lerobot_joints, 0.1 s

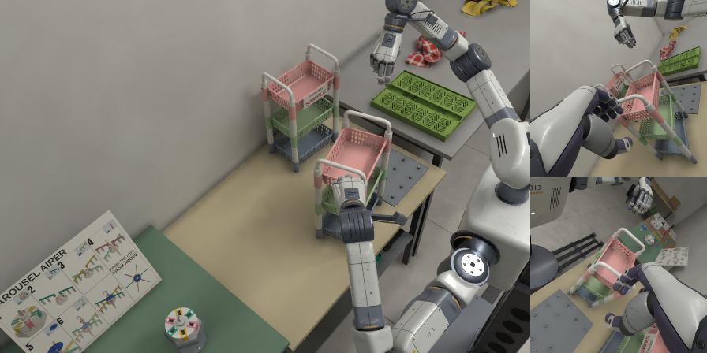R joints 112 39 -65 65 126 -112 -48, 512 -223 490, 1 -2 -100, -14 99 -2, 40, tips 15 19 124, 23 74 125, 6 74 125, -10 40 66, -22 39 59. L joints 105 84 -59 123 127 -64 -5, 383 224 450, 23 -35 -91, -51 75 -42, 42, tips 15 -18 124, 21 -75 125, 4 -75 125, -13 -76 121, -28 -78 109. Torso joints 589. Base. Camera 38 945 1508, 43 -48 -77, -81 -58 -9
{"right_j1.pos": 111.7, "right_j2.pos": 38.8, "right_j3.pos": -65.0, "right_j4.pos": 65.0, "right_j5.pos": 126.1, "right_j6.pos": -111.9, "right_j7.pos": -48.4, "right_grip.pos": 42, "right_thumb_x.pos": 14.6, "right_thumb_y.pos": 18.9, "right_thumb_z.pos": 124.0, "right_index_x.pos": 23.4, "right_index_y.pos": 74.4, "right_index_z.pos": 125.3, "right_middle_x.pos": 6.3, "right_middle_y.pos": 74.2, "right_middle_z.pos": 125.1, "right_ring_x.pos": -10.0, "right_ring_y.pos": 40.4, "right_ring_z.pos": 66.2, "right_little_x.pos": -21.6, "right_little_y.pos": 38.8, "right_little_z.pos": 59.0, "left_j1.pos": 105.3, "left_j2.pos": 83.7, "left_j3.pos": -59.4, "left_j4.pos": 122.8, "left_j5.pos": 126.6, "left_j6.pos": -64.4, "left_j7.pos": -5.2, "left_grip.pos": 44, "left_thumb_x.pos": 14.9, "left_thumb_y.pos": -18.4, "left_thumb_z.pos": 124.5, "left_index_x.pos": 21.2, "left_index_y.pos": -75.3, "left_index_z.pos": 124.9, "left_middle_x.pos": 3.9, "left_middle_y.pos": -75.1, "left_middle_z.pos": 125.3, "left_ring_x.pos": -13.0, "left_ring_y.pos": -75.7, "left_ring_z.pos": 121.3, "left_little_x.pos": -27.6, "left_little_y.pos": -78.0, "left_little_z.pos": 109.1, "t1.pos": 588.5, "forward.pos": 0.0, "left.pos": 0.0, "turn_left.pos": 0.0}

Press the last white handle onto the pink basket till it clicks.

{"done": true}
